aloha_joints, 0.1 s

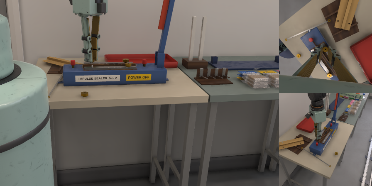R joints 22 43 114 0 23 -72, 682 -258 101, 0 0 -100, 77 -64 0, 23. Torso joints 164. Base. Camera -530 -194 408, 91 -20 -36, -20 -98 4
[0.377, 0.755, 1.987, 0.001, 0.404, -1.257, 0.13, 0.164, 0.000, 0.000, 0.000]

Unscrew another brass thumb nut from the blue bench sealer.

[0.376, 0.755, 1.987, -0.003, 0.404, -1.610, 0.07, 0.164, 0.000, 0.000, 0.000]
